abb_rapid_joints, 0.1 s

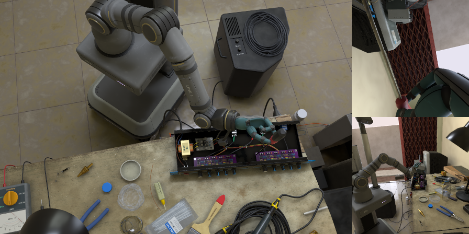R joints -92 52 -18 85 -17 -76 -82, 129 654 906, 36 79 49, -90 43 -3, 6, tips 13 25 104, 13 50 106, 6 38 53. Torso joints 368. Camera 464 552 1806, -25 -17 -95, -56 83 0
MoveAbsJ [-91.7,52.4,-18.4,85.5,-17.4,-76.2,-81.9], vmax, fine, tool0;
g_MoveTo 6.0;
Set_thumb [12.9,25.1,104.0];
Set_index [13.1,49.5,105.5];
Set_middle [5.6,37.9,52.8];
Set_torso [368.3];

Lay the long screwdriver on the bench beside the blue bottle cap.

MoveAbsJ [-91.8,52.2,-18.4,85.5,-17.4,-76.1,-81.9], vmax, fine, tool0;
g_MoveTo 0.0;
Set_thumb [14.5,41.1,99.0];
Set_index [16.0,34.3,99.7];
Set_middle [5.6,38.0,52.7];
